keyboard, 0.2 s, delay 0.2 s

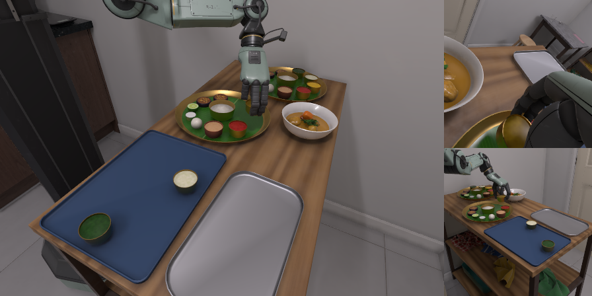R 116 376 644, 0 100 0, 1 0 -100, 49, tips 19 21 149, 31 89 150, 8 90 150, -13 51 67. Base. Camera 456, 2 65 76, 100 -4 0

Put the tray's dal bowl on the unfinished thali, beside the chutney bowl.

> f19 w1 x15
